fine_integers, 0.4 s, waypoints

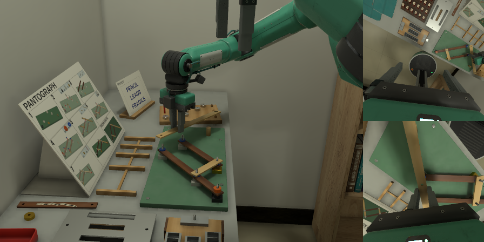R 510 -341 878, 0 -1 -100, -56 83 -1, 21. L 492 73 1237, 0 0 -100, 0 -100 0, 110. Base. Camera 723 698 1361, -20 -90 -40, -98 21 0
51025,-34111,87779,-9211,30024,-94,2090,49248,7288,123734,-31395,0,34,11000,0,0,0

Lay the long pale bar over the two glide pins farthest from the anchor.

50682,-34311,86495,-9121,30083,-110,0,49309,7359,123703,-31402,-2,21,11000,-31,-24,-1
